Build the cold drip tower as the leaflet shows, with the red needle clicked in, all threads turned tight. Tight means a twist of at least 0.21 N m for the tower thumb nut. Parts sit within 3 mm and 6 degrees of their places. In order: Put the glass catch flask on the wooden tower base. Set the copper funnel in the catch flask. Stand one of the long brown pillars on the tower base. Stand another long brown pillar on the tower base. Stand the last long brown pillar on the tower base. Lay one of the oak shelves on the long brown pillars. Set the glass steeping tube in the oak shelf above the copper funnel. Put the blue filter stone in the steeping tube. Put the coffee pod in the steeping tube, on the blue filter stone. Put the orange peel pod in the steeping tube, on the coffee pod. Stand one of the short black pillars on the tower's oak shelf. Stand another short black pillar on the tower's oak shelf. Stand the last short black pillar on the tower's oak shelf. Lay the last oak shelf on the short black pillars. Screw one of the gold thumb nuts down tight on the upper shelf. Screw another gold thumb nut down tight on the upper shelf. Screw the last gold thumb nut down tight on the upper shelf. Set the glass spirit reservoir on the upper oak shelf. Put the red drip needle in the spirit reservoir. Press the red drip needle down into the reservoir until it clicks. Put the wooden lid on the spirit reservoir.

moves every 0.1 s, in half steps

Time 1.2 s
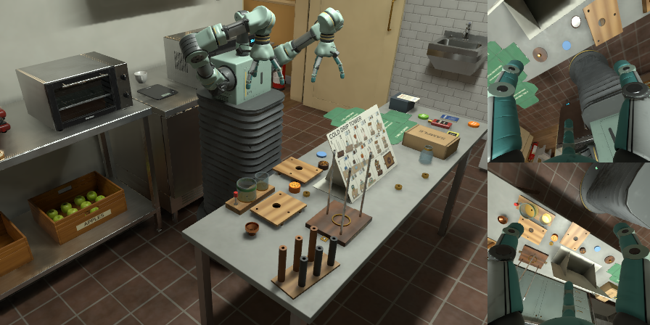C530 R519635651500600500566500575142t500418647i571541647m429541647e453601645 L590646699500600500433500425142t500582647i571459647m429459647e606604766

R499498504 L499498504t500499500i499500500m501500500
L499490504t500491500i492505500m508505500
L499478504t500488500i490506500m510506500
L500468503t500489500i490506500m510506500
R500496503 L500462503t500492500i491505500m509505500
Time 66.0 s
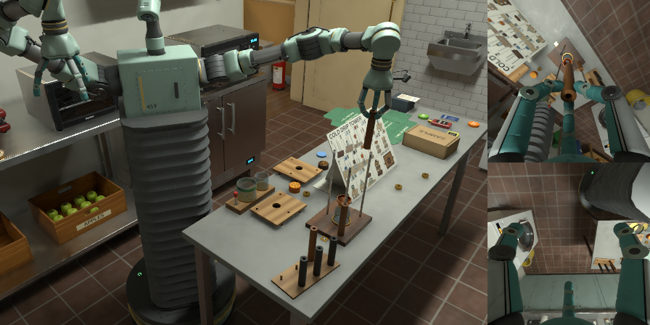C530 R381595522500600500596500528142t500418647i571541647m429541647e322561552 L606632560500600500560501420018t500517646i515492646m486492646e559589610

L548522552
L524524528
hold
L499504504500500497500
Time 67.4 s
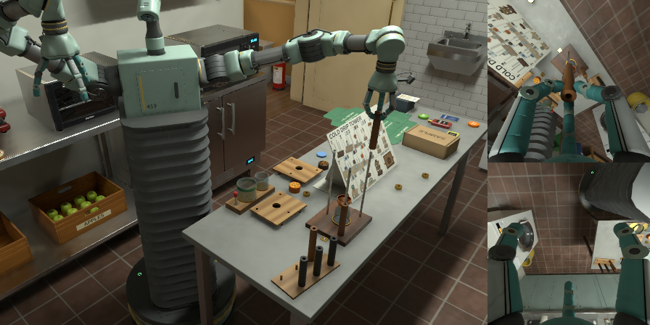C530 R381595522500600500596500528142t500418647i571541647m429541647e322561552 L610635565501600501560500420018t500517646i515492646m486492646e560591613

hold
hold
L495510503
L493524505
L495534506
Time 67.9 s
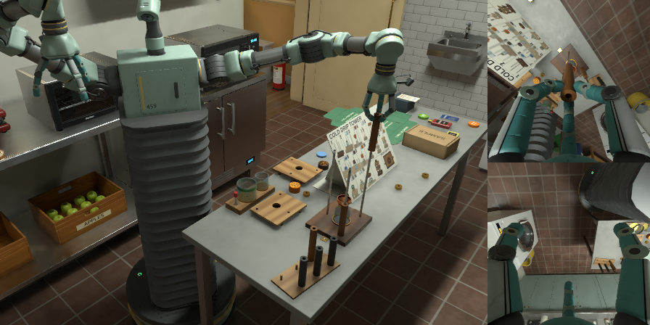C530 R381595522500600500596500528142t500418647i571541647m429541647e322561552 L610638565501600501560500420018t500517646i515492646m486492646e561592614

L495534506
L496532505
L495528503
L494520500
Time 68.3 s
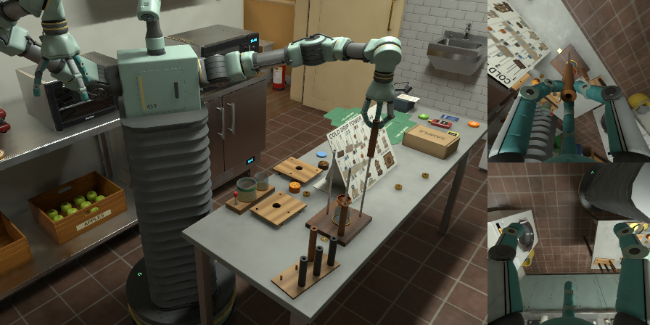C530 R381595522500600500596500528142t500418647i571541647m429541647e322561552 L610644566501600501560500420018t500517646i515492646m486492646e562596617

L496510502
L496502502
hold
hold
hold
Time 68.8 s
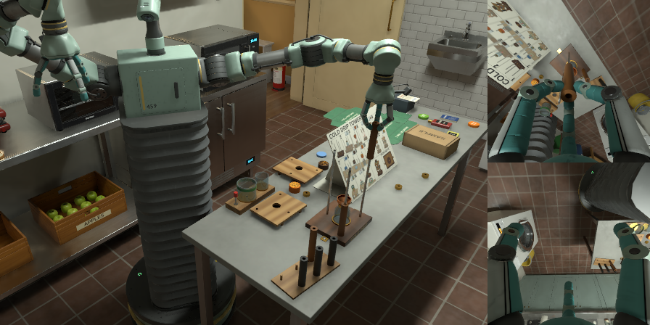C530 R381595522500600500596500528142t500418647i571541647m429541647e322561552 L610645566501600501560500420018t500517646i515492646m486492646e563597618

L496520502i488506494m511505495
L496550502499500502500t500492496m510504495
L496586505495500503500t500493497i490505495m510504496
L498608506486500507500m510504496
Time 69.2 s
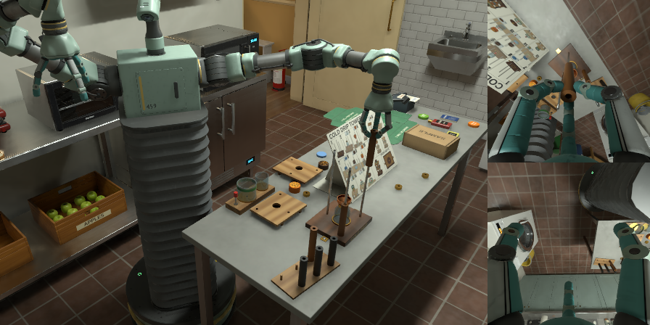C530 R381595522500600500596500528142t500418647i571541647m429541647e322561552 L610655565500600499560500420018t500517646i515491646m486492647e564601619

L499610507474500512500i491505496m509504496
L499602510463500516500t500494497
L499592510456500518500
L498588512453500518500i492505496m509503496
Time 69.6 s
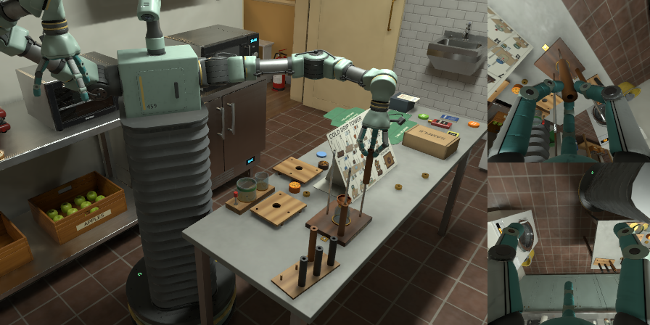C530 R381595522500600500596500528142t500418647i571541647m429541647e322561552 L610673566491597480560489421018t500518646i515492646m485492647e566612628

L498590509452500519500
L498594509455498519500i492504497
L499604507464498514500
L498614506477498509500i493503498m509503496
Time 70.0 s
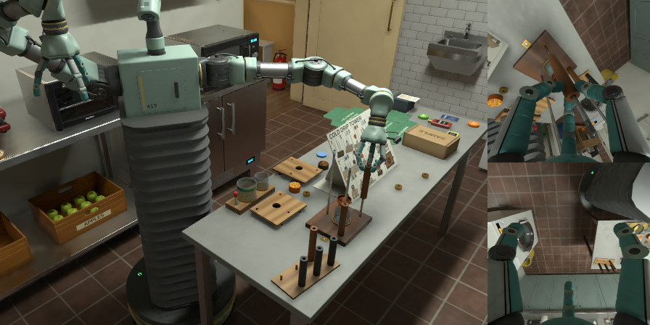C530 R381595522500600500596500528142t500418647i571541647m429541647e322561552 L610690567482589458562477425020t500520647i514492645m485491647e567621635

L497616503
L496610502
L494586500i495504499m508506496
L494558500t500492497i497503499m506506496
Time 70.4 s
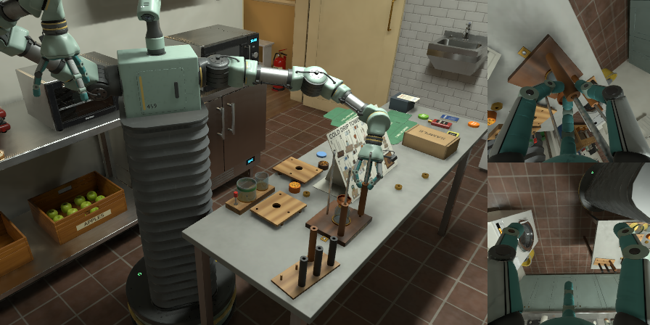C530 R381595522500600500596500528142t500418647i571541647m429541647e322561552 L610707567481587455563476426020t500520647i514492646m486490647e566629630

L494530500i496504498m506507496
Lt500491496i495504498
Lm506507496
L494500500i497503499m505507497
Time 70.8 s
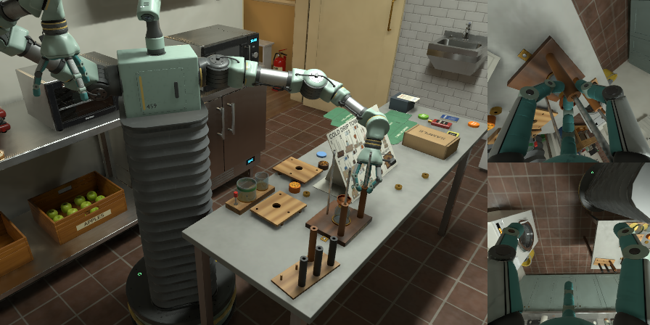C530 R381595522500600500596500528142t500418647i571541647m429541647e322561552 L610710567481587455563475426020t500521647i514492646m486491647e566631628

L496500499i496504498m506507496
Lm506507496
hold
Li496504499m506508496
hold
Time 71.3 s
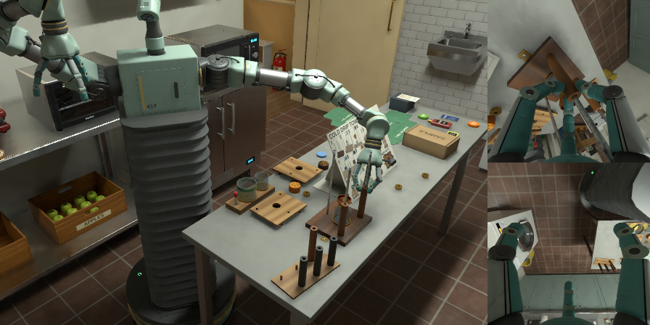C530 R381595522500600500596500528142t500418647i571541647m429541647e322561552 L610710567481587455563475426020t500521647i514492646m485491647e566631628

hold
Lt500495498i498502499m503504498
Lt500499500i500500499m501500500
Lt500501500i501499500m499499500
Lt500503500i503498500m498499500
Lt500504499i503498500m496498499
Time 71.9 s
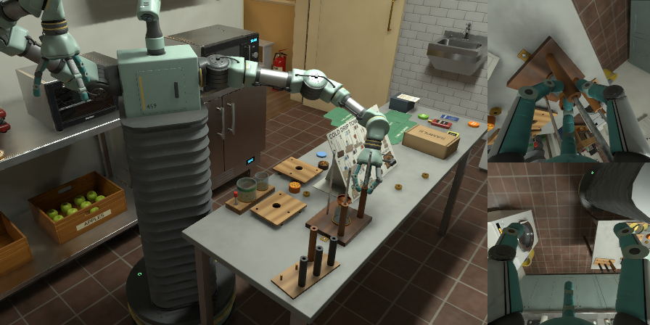C530 R381595522500600500596500528142t500418647i571541647m429541647e322561552 L610710567481587455563475426023t500523647i516491646m484490647e566631628

Lt500507499i508495500m491496499
Lt500512500i515491500m487493500
L497494503t500509500i512493500
Li507496500
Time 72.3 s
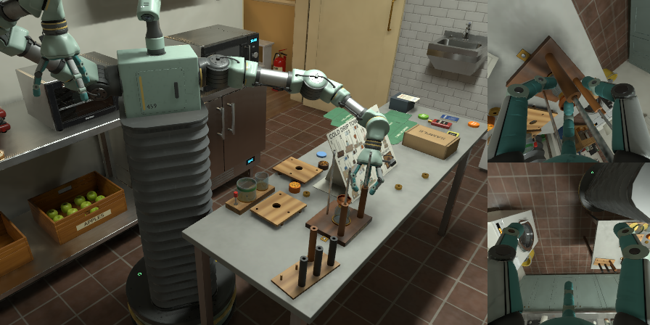C530 R381595522500600500596500528142t500418647i571541647m429541647e322561552 L610710566481587455563475426049t500534647i528484646m473484647e566631628

Lt500501500i502499501
hold
hold
L496482502
L496460502
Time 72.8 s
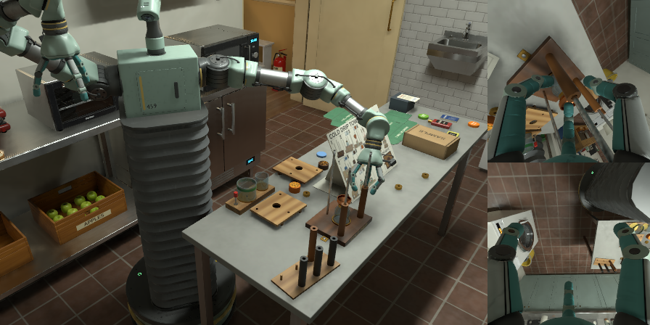C530 R381595522500600500596500528142t500418647i571541647m429541647e322561552 L610710566481587455563475426053t500535647i530483647m470483647e566631628

L497426503
L497394503
L496376502504500498500
L496372499514500493500
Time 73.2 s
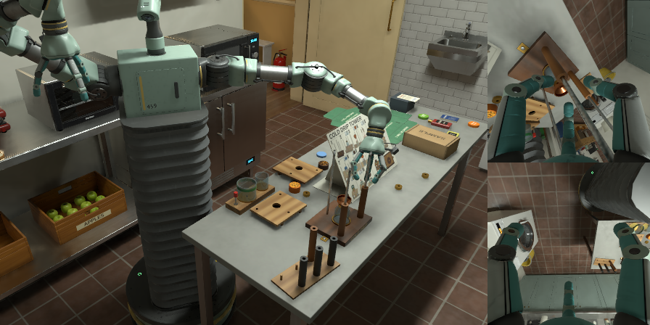C530 R381595522500600500596500528142t500418647i571541647m429541647e322561552 L610695567481587455563476426053t500535647i530483647m470483647e567624634

Re505500494 L494382498526500488500e502448494
L494396495537500484500
L495406493542500481500
L495410493547500479500
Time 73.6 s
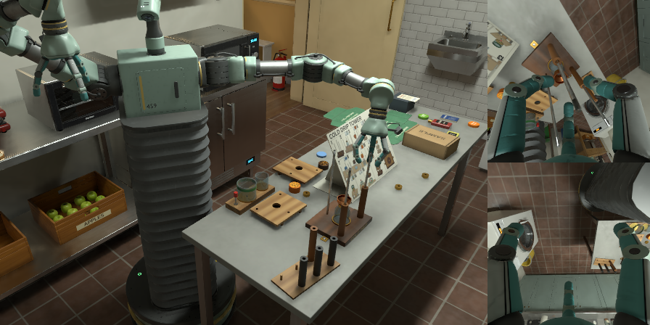C530 R381595522500600500596500528142t500418647i571541647m429541647e322561552 L610678566488595471561484422053t500535647i530483647m470483647e567616633

L495410493547500479500
L494406495544500479500
L479418482534500485500
L450442454522500490500
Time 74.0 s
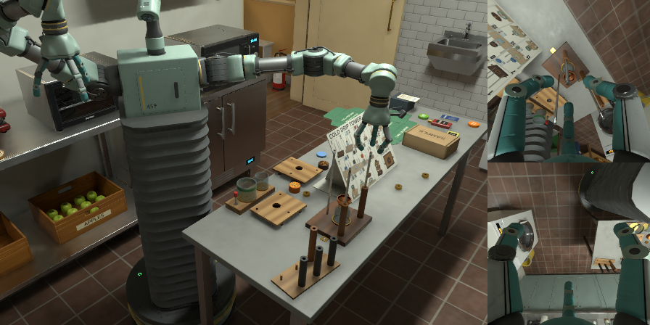C530 R381595522500600500596500528142t500418647i571541647m429541647e322561552 L609664565499600496560497420053t500535647i530483647m470483647e565607623

L422470428
L404490413
L396500406
L396504403
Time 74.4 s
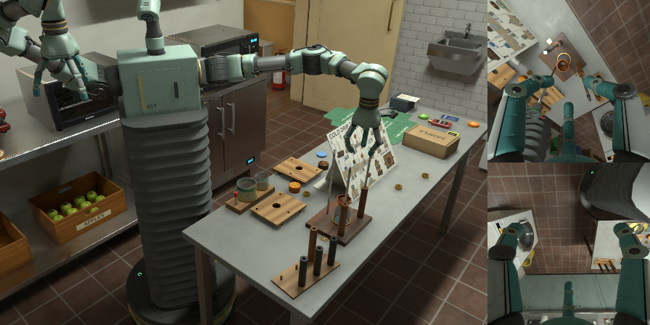C530 R381595522500600500596500528142t500418647i571541647m429541647e322561552 L596661552501600501560500420053t500535647i530483647m470483647e564604615

L393506404499500502500
L395512405
L398524407
L401542410
